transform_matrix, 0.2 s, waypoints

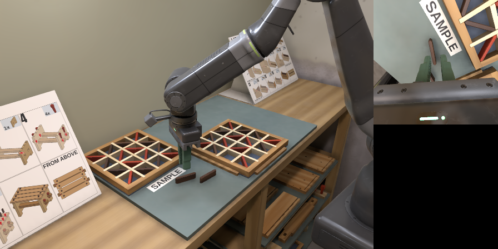R 486 267 69, 0 -1 -100, 94 -35 0, 18. Base. Camera -85 767 575, 66 -59 -46, -67 -74 -1
matrix: 0.352 0.936 0.002 0.486 0.936 -0.352 -0.008 0.267 -0.007 0.004 -1.000 0.069; gripper: 0.018
base: 0.000 0.000 0.000

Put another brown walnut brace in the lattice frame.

matrix: 0.311 0.951 -0.002 0.482 0.951 -0.311 -0.001 0.273 -0.001 -0.001 -1.000 0.061
